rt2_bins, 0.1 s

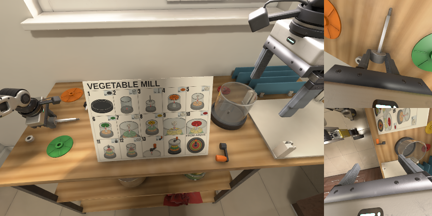R 350 -251 1137, 0 0 -100, 100 0 0, 110. L 555 458 814, 28 5 -96, -94 -17 -29, 39. Base. Head -3 48. Camera 119 -5 1349, 67 -4 -74, -6 -100 0

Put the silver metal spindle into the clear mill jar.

0 129 132 129 131 127 129 0 127 126 131 126 128 127 188 128 128 128 128 128
